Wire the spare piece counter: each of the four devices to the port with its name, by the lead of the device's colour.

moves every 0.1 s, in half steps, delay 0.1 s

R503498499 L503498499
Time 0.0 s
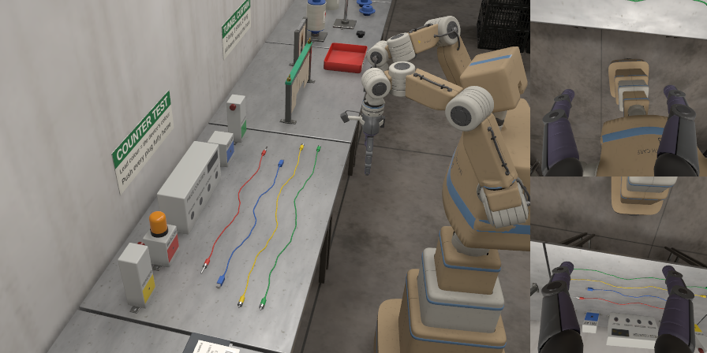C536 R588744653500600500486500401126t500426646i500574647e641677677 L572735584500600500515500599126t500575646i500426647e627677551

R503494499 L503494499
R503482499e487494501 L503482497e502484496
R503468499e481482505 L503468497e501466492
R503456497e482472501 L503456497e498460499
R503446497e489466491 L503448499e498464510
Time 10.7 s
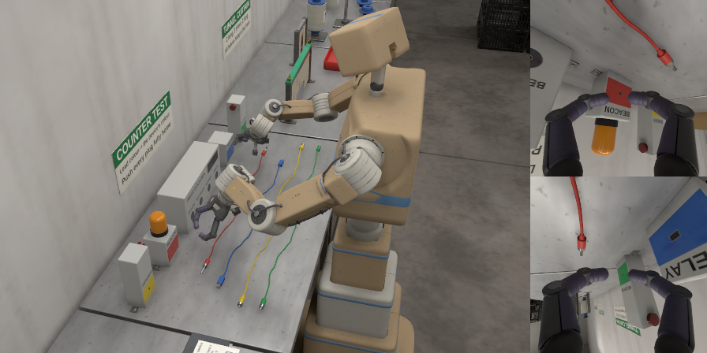C536 R483809719482574565402479497025t500479630i500520630e554759700 L442808580440577477551514415024t500520630i500480631e501755539

R531524518467522486500 L512526462520444474500e502494525
R533524514466520487500 L517526462521446472500e501494518
R534522513465518489500 L522526460522448470500
R531518509468516493500 L523522467518454475500
R525512507474512495500 L521516472513464480500
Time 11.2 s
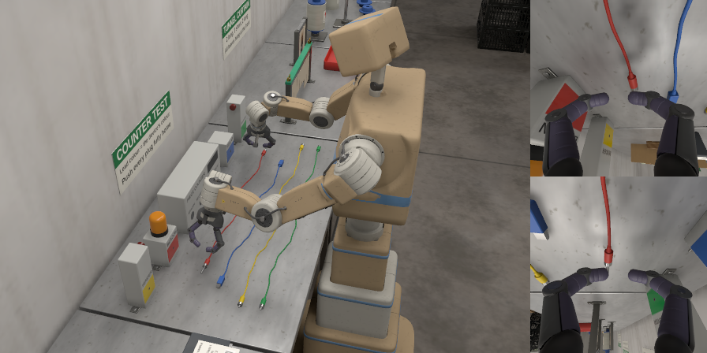C536 R492817723503592539402495520025t500479630i500520630e552762694 L447817570477593472589508454024t500520630i500480631e503756545

R519506506480508496500 L516508479509474484500
R514502504487506499500 L511504485507482490500
R509500500494504499500 L507500490502490495500
hold
R503494497
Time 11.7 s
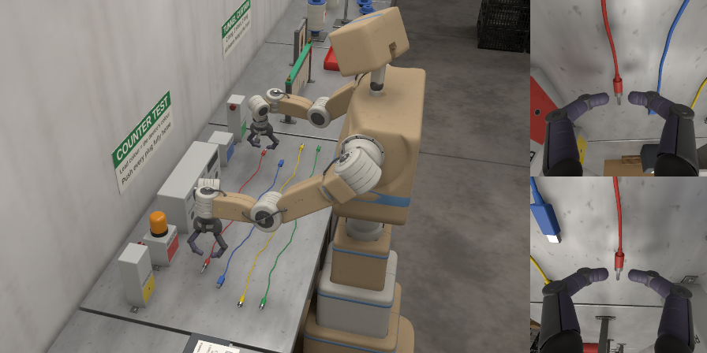C536 R495820724507597525404500526025t500479630i500520630e551761694 L450820566493597475596500472024t500520630i500480631e502755545

hold
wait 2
R503494497 L504494495
R504492495 L505492493
R504492495
hold
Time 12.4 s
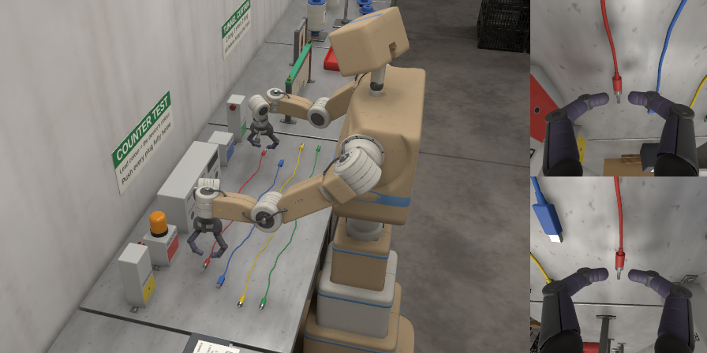C536 R495819724507597525404500526025t500479630i500520630e551761694 L450819566493597475596500472024t500520630i500480631e502755545

hold
R503498499502500501500 L503498497
R502512501512500499500 L502512496489500504500
R500526504522502494500 L501528494480498506500
R500530504523502493500 L501530494477498507500
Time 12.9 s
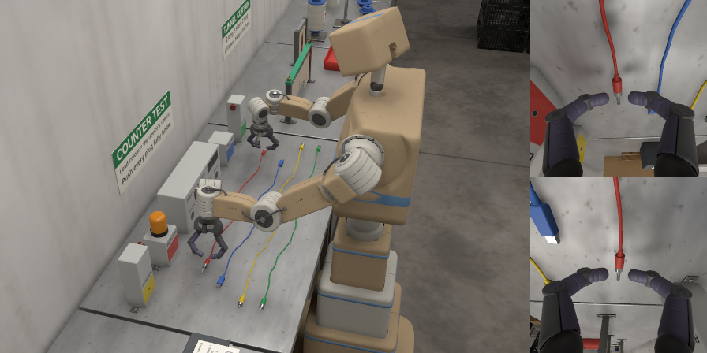C536 R495821724508595531404500526025t500479630i500520630e552761695 L450821566491595469596500472024t500520630i500480631e502755545

R502526501517502496500 L502526496484498506500
R503518497509500500500 L503518497492500503500
R503512497504500500500 L503512497
hold
L503500497
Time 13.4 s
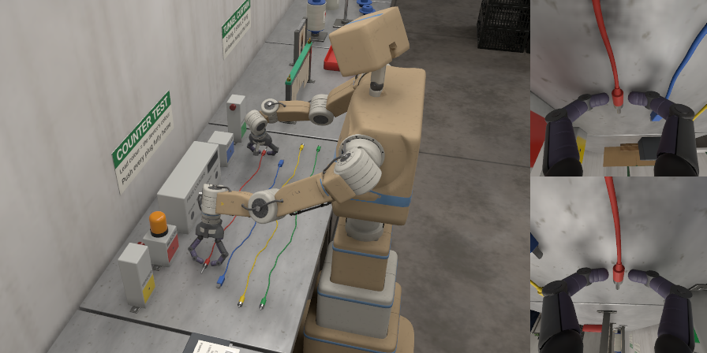C536 R495827726512590541404500528025t500479630i500520630e551759696 L450827565489591459596500473024t500520630i500480630e501752548

Lt500501500
hold
Rt500505500i500496500 Lt500495500i500505500
hold
R503500497i500496500
Rt500503501i500496501 Lt500498501i500504501
Ri500496501 Lt500498501i500504501
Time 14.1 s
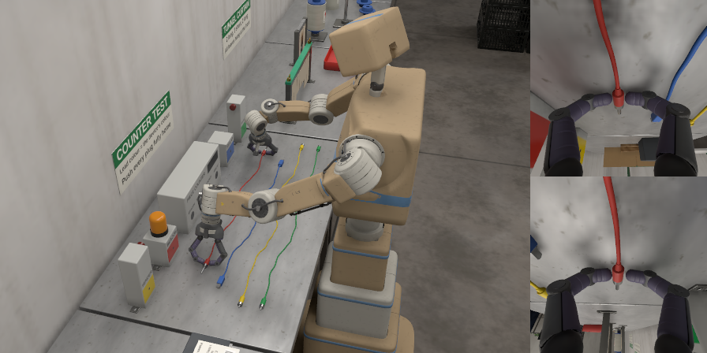C536 R495828726512590541404500528016t500484629i500516630e551759696 L450828565489591460596500473015t500516629i500484630e501752548

Rt500502501i500496501 Lt500498501i500504501
Rt500501499i500495498 Lt500498498i500505497
Rt500509494i500484490 Lt500491493i500516489
Rt500516489i500475481 Lt500484488i500526480
Rt500518488i500474479 Lt500487491i500522485
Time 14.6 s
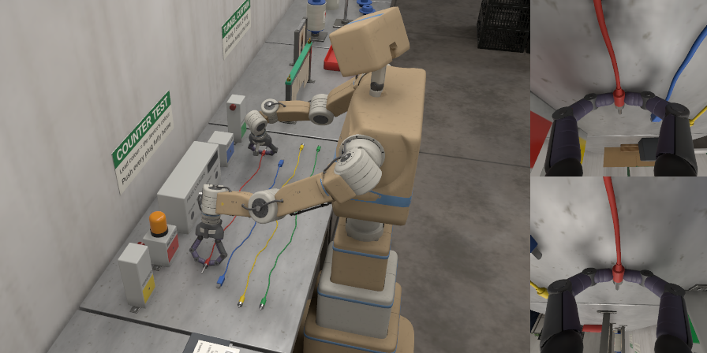C536 R495828726512590541404500528010t500486629i500512629e551759696 L450828565489591460596500473009t500514629i500488629e501752548

R503492497t500519488i500473480 L505494498t500491495i500516491
R502472496 L505484498500506504500t500494497i500512494
R499446493500496500500t500517489i500473481 L503472499502516510500
R492428483498482499500t500513492i500477485 L502466501503530512500
R486420472498466499500t500511493i500480487 L504462502502538516500t500491495i500515491
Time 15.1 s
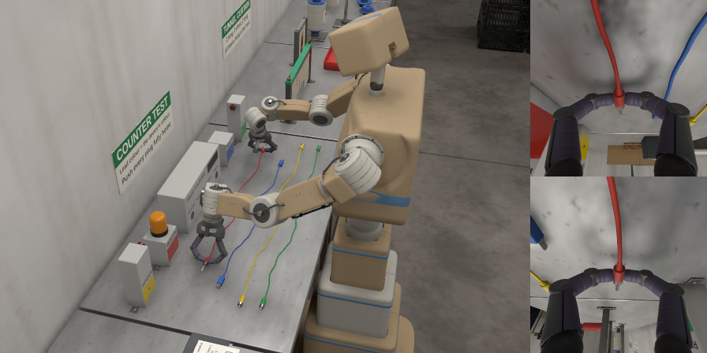C536 R495822725511591541404500527008t500487629i500512630e551760696 L449825565483591461594504467009t500514628i500488629e502755545

R480428456500456500500t500513491i500477484 L503462508500544520500t500489494i500518489
R474442440500454500500t500515490i500475482 L501464513498546519500t500487492i500520486
R472458429501454498500t500517488i500473479 L502468521497544516500t500486491i500523484e512516468
R471468422499454497500t500518487i500471477 L503470528496544514500i500522484e505510469
R473476418499454497500e494510458 L506474531493546510500t500490494i500518489e498500475
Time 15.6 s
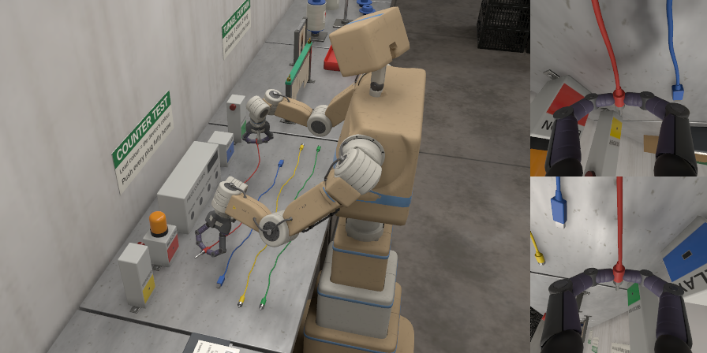C536 R488806713495591541401500488008t500487629i500512630e550765684 L448816569455586474572518433008t500513628i500488629e509764536

R475484419500456500500e503510469 L507478534490546507500t500493496i500513493e491494481
R476490420498454499500e501508472 L506480536489548504500t500494497i500512494e489490486
R476492420498454499500e495502472 L506482536489548500500i500512493e489490491
R475496417498454499500 L507484538489546495500t500492496i500513492e490492502
R476500420498454499500 L508486536489544491500e494496513
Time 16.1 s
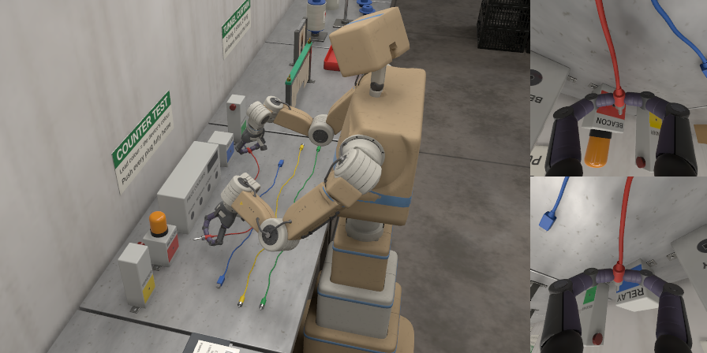C536 R480803690479591535415501447008t500487629i500512630e549767673 L449811579443581491534514407009t500514629i500488629e508764531

R477504418498454499500e494496489 L508488536489546486500t500493496i500512493e500498520
R476506420498454499500e493494495 L508490536489544484500e501500527
R476510420498454499500e485490500 L508492536492546483500e502498536
R476514422497454501500e480484506 L507494538492542483500e498494540
R473518423497454501500 L511498551493534486500t500492496i500513492e494486543
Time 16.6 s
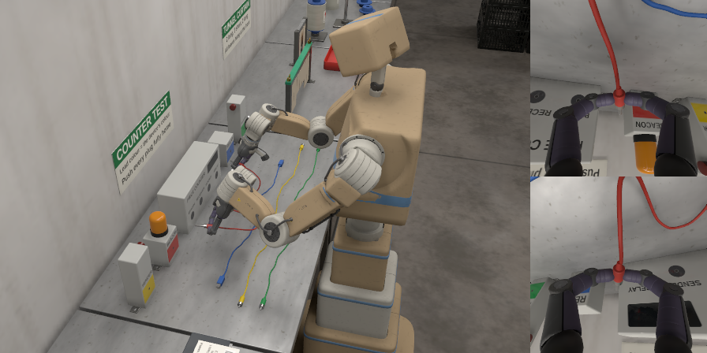C536 R472805668468592522446501416008t500487629i500512630e547766668 L451809590452588505493503400009t500514629i500488629e509764537

R473526427496456498500 L513504565495528487500t500493496i500512493e486476542
R477532442496472498500 L510518568
R479538454 L504530561501504498500t500492496i500513492
R483534473 L498530534t500490494i500516489
R491524492499500502500 L494524513t500488493i500519487
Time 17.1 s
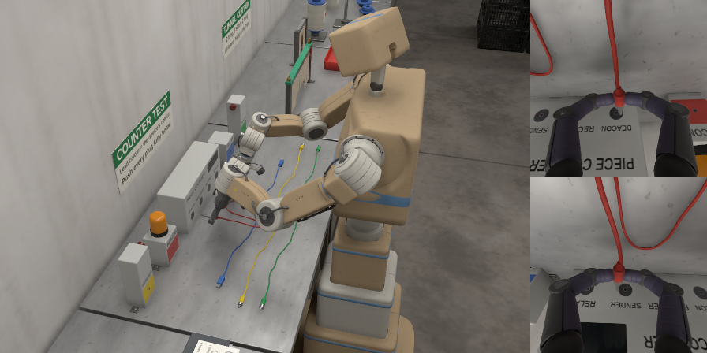C536 R464814649463592511473501404008t500487629i500512630e540760672 L453813607463592510473500404009t500514629i500488629e506758547

R496510498 L497514503t500486491i500522485
Lt500487491i500521485
R502496501 Lt500491494i500516489
Lt500494496i500512493
R503496499499500502500
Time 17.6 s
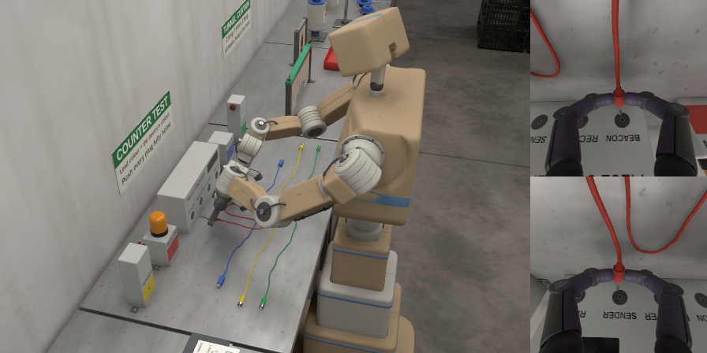C536 R463817648463592511473500404008t500487629i500512630e540758673 L452817608462592511474501404008t500514628i500488629e505757547

hold
hold
Lt500491496i500514493
hold
hold
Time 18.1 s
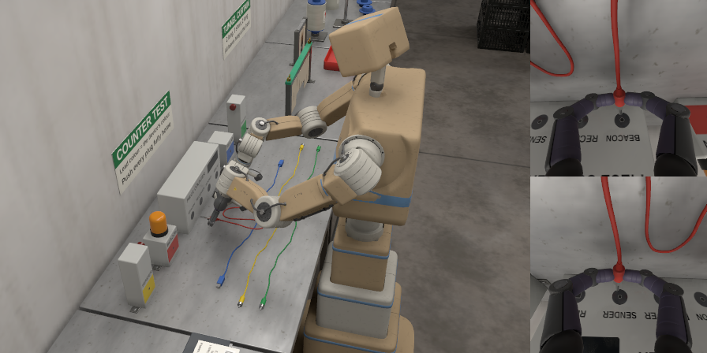C536 R463817648462592510473500404008t500487629i500512630e540759673 L452817608462592511474501404009t500514629i500489629e505757547

B500504500
B500514499
L503498497 B500529499
R501496492 L501498492 B500542499
B500552498
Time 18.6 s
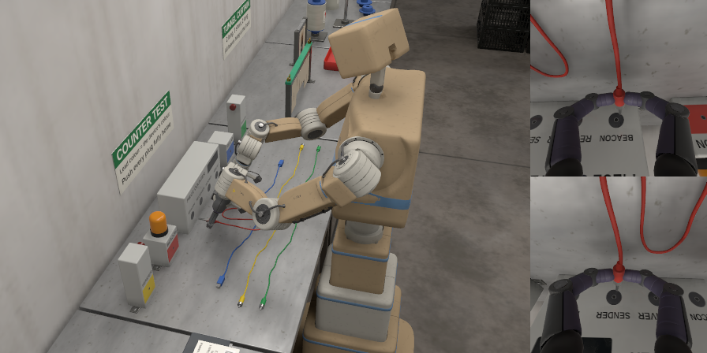C536 R461817643462592510473499404008t500487629i500512630e538759667 L450817604462592511473500404009t500514629i500489630e503757541

B500556498
B500555498
B500550498
B500541499
B500529500
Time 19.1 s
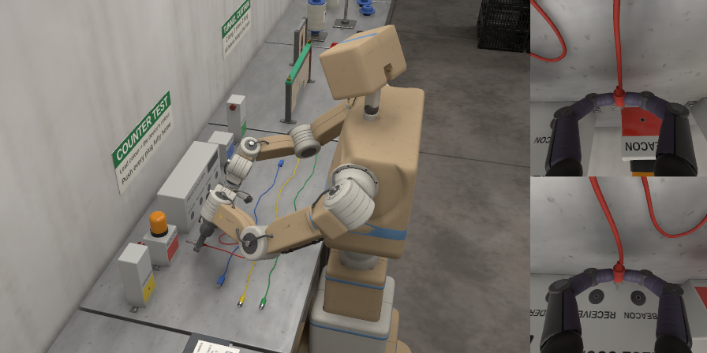C536 R454817615462592511473500404008t500487629i500512630e531759640 L443817575463592512473501404009t500514629i500489630e495757514

B500514500
hold
hold
B500500500
hold
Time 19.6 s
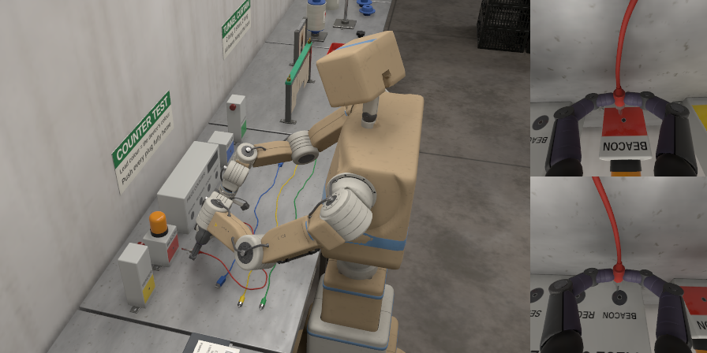C536 R452817609462592510472500404008t500487629i500512630e530759633 L441817569462592511472501404009t500514629i500489630e493757507

hold
hold
R490494502501498503500 L492496499501500503500
R479492504501496503500 L481494498502500505500
R474494504 L476494500502500505500
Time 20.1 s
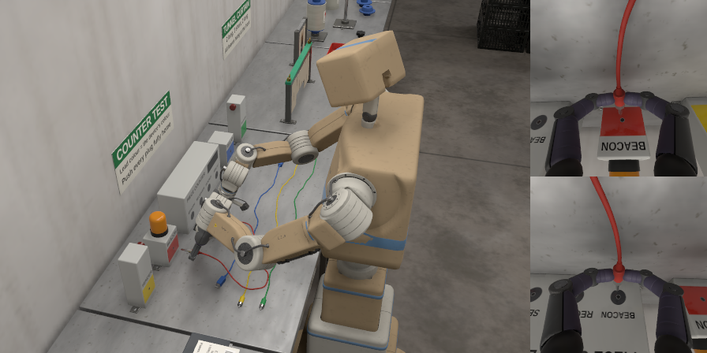C536 R451817608462592511473500404008t500487629i500512630e529758632 L440817568462592512473501404009t500514629i500489630e493757506

R475494502499498502500 L476496500
R481494505 L482496501
R487496505 L488494503
R492496503 L492494503
R495494502 L493494501
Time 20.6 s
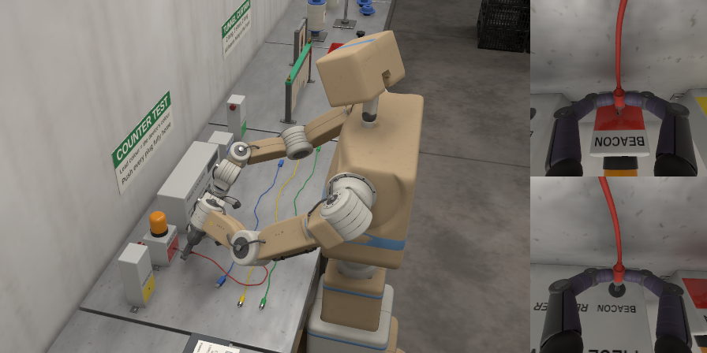C536 R444817609461591510475500403008t500487629i500512630e525753631 L434817569460591512473501404009t500514629i500488630e490754507

Lt500489494i500518488
L501496498t500490495i500516490
Lt500488493i500519487
Lt500487492i500522485
R503496499 Lt500485491i500524482
Lt500483489i500527479
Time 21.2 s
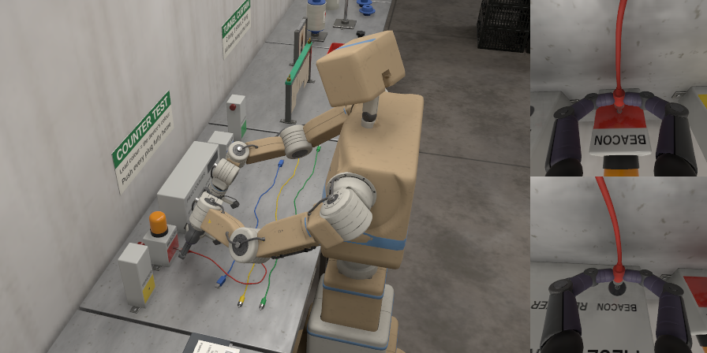C536 R443816610461591510475500403008t500487629i500512630e524752631 L432817569460591513472501404008t500513629i500488630e490753508

R497496501t500519486i500470474 L498496499t500480486i500530474
R488494501 L488496501t500479485i500532473
R483494504 L483496504
R480494506 L478494506
R480494506 L479494504
